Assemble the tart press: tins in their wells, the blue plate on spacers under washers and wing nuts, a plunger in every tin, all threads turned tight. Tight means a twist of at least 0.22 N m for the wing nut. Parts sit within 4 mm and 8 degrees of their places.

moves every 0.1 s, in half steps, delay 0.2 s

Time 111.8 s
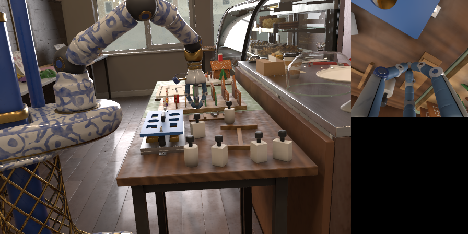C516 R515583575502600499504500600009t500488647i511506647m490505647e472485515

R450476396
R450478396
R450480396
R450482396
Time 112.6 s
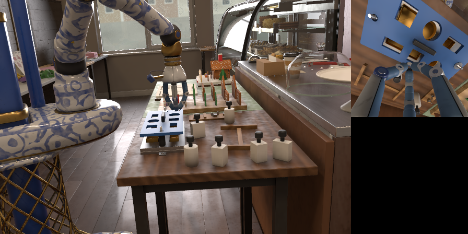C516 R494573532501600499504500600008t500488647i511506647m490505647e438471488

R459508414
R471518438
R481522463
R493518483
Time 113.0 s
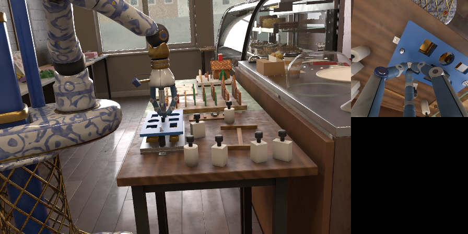C516 R484573511501600500504500600008t500488647i511506647m490505647e420471480

R498508495
hold
hold
R500504500
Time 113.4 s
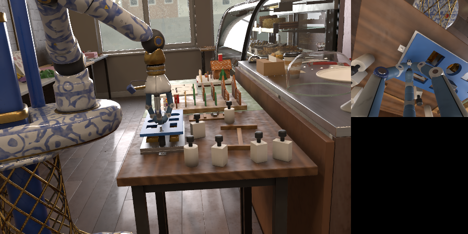C516 R482577506500600499504501600008t500488647i511506647m490505647e418472478

R500510500
R502510501
R502508501
R500506500
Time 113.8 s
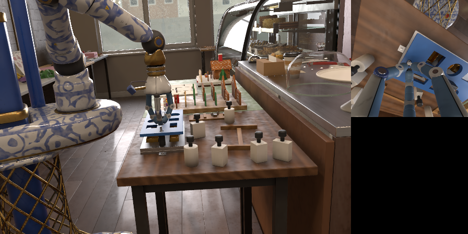C516 R482578506500600499505501600008t500488647i511506647m490505647e418472478

R500506500
R500506500
hold
R500502500
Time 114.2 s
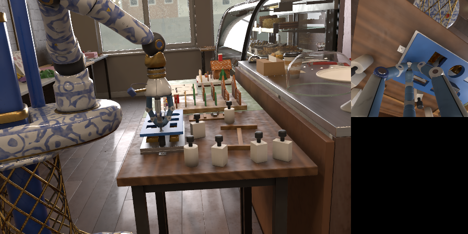C516 R482579506500600499504501600008t500488647i511506647m490505647e419473478

hold
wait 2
R500506500
R500512500
R500514500
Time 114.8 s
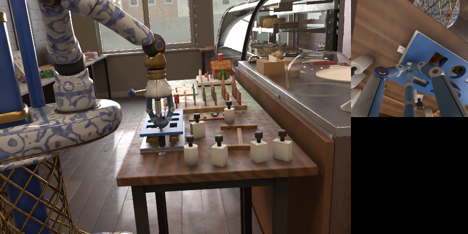C516 R482580506500600499504501600008t500488647i511506647m490505647e420473477

R500510500
R500506500
hold
hold
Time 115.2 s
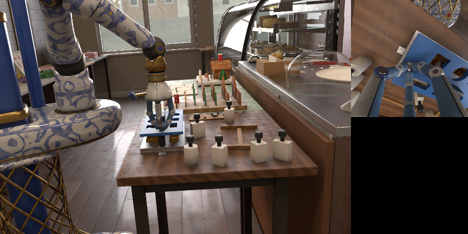C516 R482582506500600499504501600008t500488647i511506647m490505647e421474477

hold
R500502500t500504498i494497496m506497497
R500504500t500497499i501501498m499501499
Rt500490500i508505499m491506500
Rt500487500i511507500m488507500
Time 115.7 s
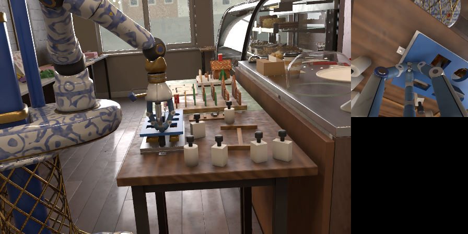C516 R482583506500600499504501600009t500487647i511506647m490505647e421475477

R500498500
R500492500
R501474503
R505456507
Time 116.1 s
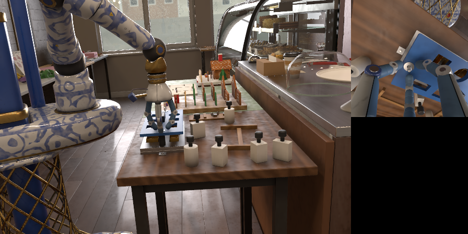C516 R482583506500600499504501600033t500475646i521512646m479512647e422475477

R524452532500504500500
R545460561500510500500
R559476582499514502500
R564486586500516500500
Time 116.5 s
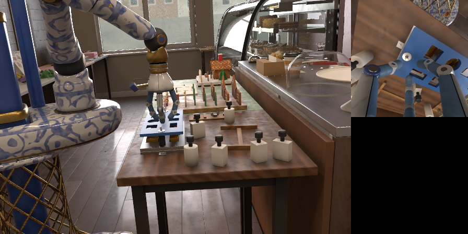C516 R485575511501600499507501600035t500474646i522513647m478512647e421472479

R564494586500516500500
R565496589501516498500
R565500589501516498500
R563504588501518498500
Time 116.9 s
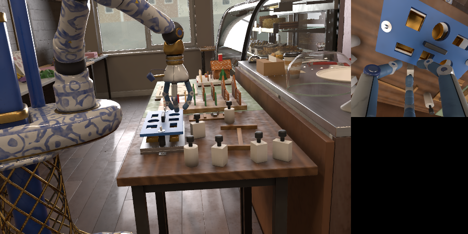C516 R498572528500600498518502598035t500474646i522513647m478512647e437471487

R564506586501518498500
R565508587501516498500
R565510589501516498500
R563514588501516498500
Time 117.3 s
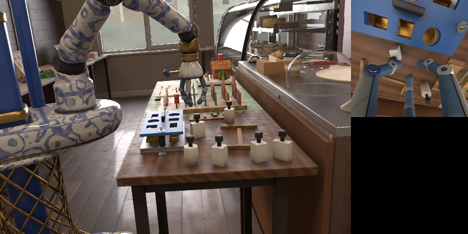C516 R512573547500600499530501595035t500474646i522513647m478512647e454475498

R564516586501518498500
R565518585501516498500
R564522586501516498500
R564526586501516498500
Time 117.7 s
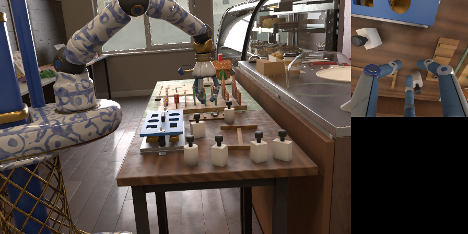C516 R526576565500600499541501591035t500474646i522513647m478512647e469483512

R563532584501518498500
R560536580501516498500
R554544570500516496500
R544548559500514496500
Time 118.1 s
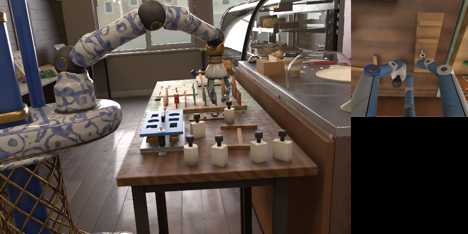C516 R539582583499600499552501585035t500474646i522513647m478512647e480495529

R531546536
R518538518
R507522504501500498500
hold
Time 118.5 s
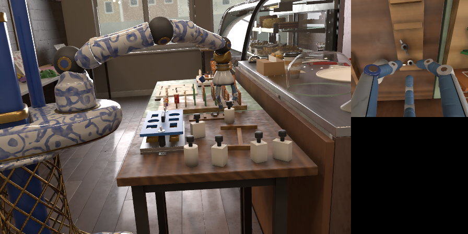C516 R547591594500600499558501581035t500474646i522513647m478512647e485507544

hold
hold
hold
R501510498500502500500t500502500i498499500m503499500
R501522498t500505500i496497500m505498500
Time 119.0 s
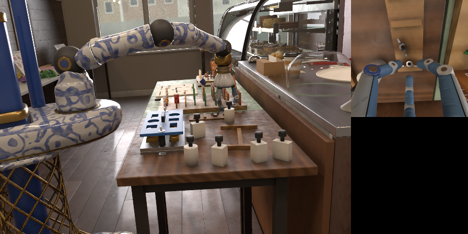C516 R547593594501600499558500581035t500474646i522513647m478512647e486509544

R500528500500502500500i496497500
R500526500t500505500i495497500m505497500
R500518500t500505500i495498500m504497500
R500510500t500505500i495498500m505497500
